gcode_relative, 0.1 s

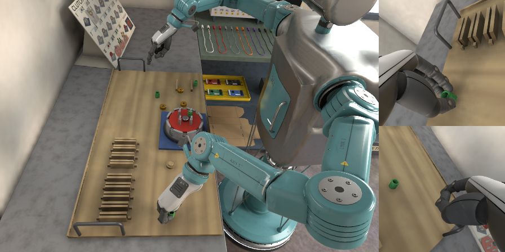R 537 -270 969, 0 1 -100, 90 43 0, 0, tips 33 78 95, 29 110 122, 5 40 64. L 492 360 891, 0 0 -100, -70 -71 0, 10, tips 15 -33 124, 24 -56 125, 7 -59 125. Base. Camera 508 676 1552, -8 -69 -72, -100 4 8

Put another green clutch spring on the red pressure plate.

T2 G91 G1 X-1.9 Y-7.5 Z10.2 A0.0 B0.0 C0.0 S0.0
